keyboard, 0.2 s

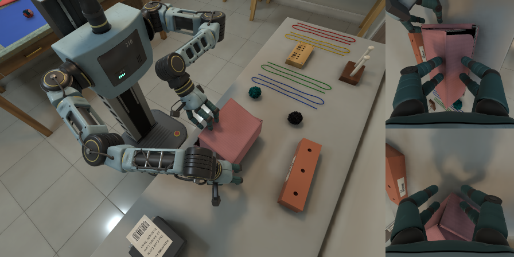R 70 627 182, 40 91 11, -92 40 7, 40, tips 19 -28 131, 19 28 131, -19 28 131, -19 -28 131. L 14 547 344, 48 79 -37, -63 61 49, 33, tips 19 28 131, 19 -21 130, -19 -20 130, -19 28 131. Base. Camera 688, -6 86 51, 100 7 0

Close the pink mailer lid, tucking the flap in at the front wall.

L> d8 r2 s6 k1 l2 x1 index 0 -2 1 middle 0 -2 1
